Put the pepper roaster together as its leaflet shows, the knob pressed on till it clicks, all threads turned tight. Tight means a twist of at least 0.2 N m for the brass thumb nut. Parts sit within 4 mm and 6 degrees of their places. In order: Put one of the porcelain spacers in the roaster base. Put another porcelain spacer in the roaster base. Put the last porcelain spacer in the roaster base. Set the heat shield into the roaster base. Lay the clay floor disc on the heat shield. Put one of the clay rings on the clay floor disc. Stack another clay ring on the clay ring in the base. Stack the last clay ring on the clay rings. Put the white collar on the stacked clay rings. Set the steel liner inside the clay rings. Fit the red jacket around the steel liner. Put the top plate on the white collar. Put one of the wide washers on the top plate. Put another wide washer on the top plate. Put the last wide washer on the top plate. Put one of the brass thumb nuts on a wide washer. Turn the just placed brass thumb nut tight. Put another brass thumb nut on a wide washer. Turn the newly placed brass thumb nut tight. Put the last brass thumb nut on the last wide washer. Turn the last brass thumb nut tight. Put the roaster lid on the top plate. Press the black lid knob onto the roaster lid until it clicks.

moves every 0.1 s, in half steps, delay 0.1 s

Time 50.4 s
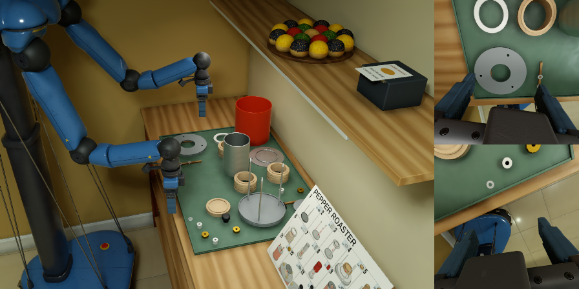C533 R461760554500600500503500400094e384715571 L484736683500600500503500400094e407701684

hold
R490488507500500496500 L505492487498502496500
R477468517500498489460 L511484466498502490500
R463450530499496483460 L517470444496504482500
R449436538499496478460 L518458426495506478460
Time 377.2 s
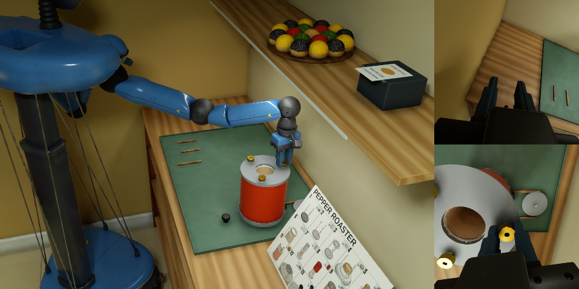C533 R560732576501600501593499536025e486692601 L395711755580555526539487409028e332753716

R497500499501610502500
R497500499501610502500
R497500499501610502500
R497500499501610502500
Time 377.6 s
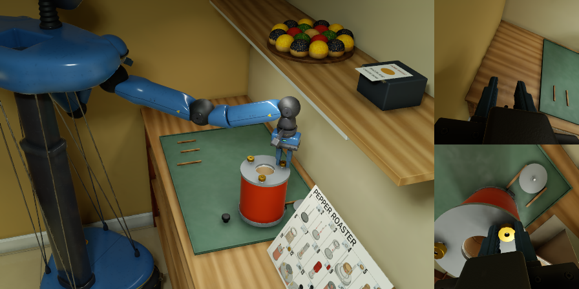C533 R560732576501600500589499455025e486692601 L395711755580555526539487409028e332753716

R497500499501610502500
R497500499501608502500
R497500499503608501500
R497500499503610501500
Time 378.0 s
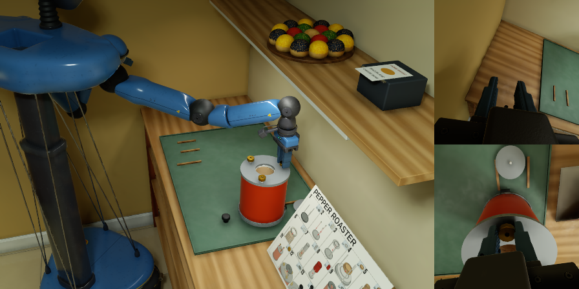C533 R560732576501600500526499403025e486693601 L395711755580555526539487409028e332753716

R497500499503610501500
R497500499503610501500
R497500499503610501500
R497500499503610501500
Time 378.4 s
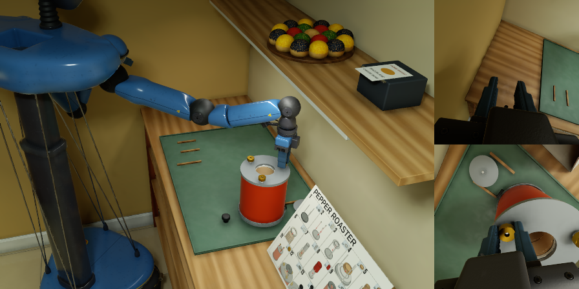C533 R560732576501600500445500416025e486692601 L395711755580555526539487409028e332753716

R497498499502608499500
R497498499502608499500
R497498499502610499500
R497498499502610499500
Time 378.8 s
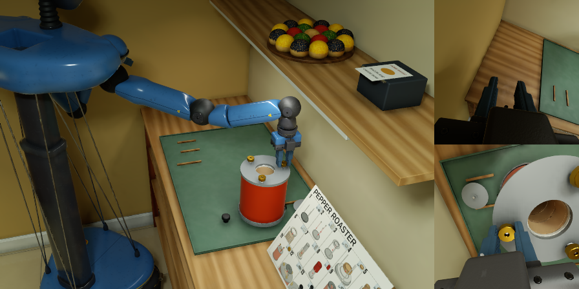C533 R560732576500600500401500484025e486692601 L396711755580555526539487409028e332753716

R497498499500610500500
R498498501500608500500
R498498501500608500500
R497498499500610500500
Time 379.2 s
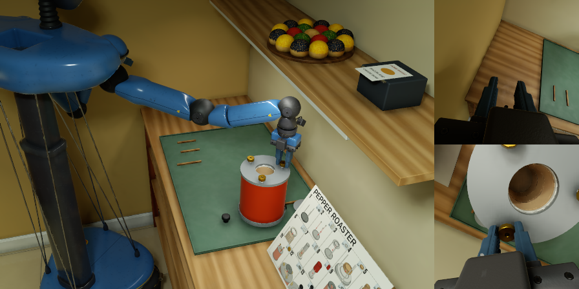C533 R560732576500600500422500562025e486692601 L395711755580555526539487409028e332753716

R497498499502610499510
R499498498502610499500
R499498498501594502500
R500498500501516502500
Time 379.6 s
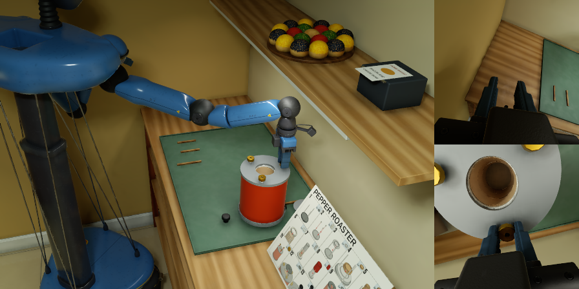C533 R560732576501600500493500600025e486693601 L395711755580555526539487409028e332753716

R500498500500434500500
R500500500500398500500
R498500501500390500500
R498498501500390500500
